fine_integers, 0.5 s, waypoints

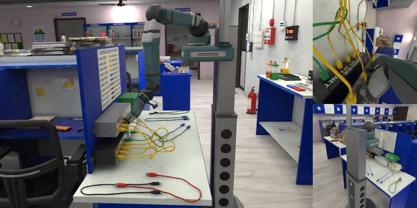R 442 389 154, 75 1 -66, -8 99 -7, 4, tips 20 33 107, 19 58 107, 7 45 63. Base. Camera 169 1575 546, 9 -97 -24, -100 -9 -3
44224,38868,15405,-1321,22930,-412,385,2028,3266,10673,1906,5802,10739,681,4500,6250,0,0,0

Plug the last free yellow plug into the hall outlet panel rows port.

43941,39139,15302,-1383,22927,-411,0,1961,5211,9486,2250,3954,9459,680,4502,6243,11,0,-5
